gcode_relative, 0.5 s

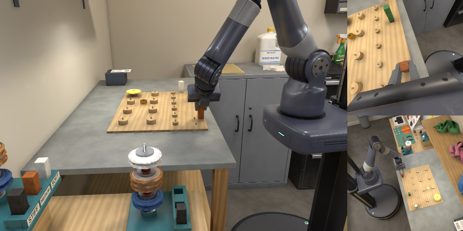R 408 -94 961, -7 -64 -76, -99 11 0, 21. Base. Camera 653 862 1302, -14 -92 -36, -99 15 -2

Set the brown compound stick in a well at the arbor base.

G91 G1 X22.0 Y59.6 Z38.7 A-0.1 B0.1 C11.0 S0.3
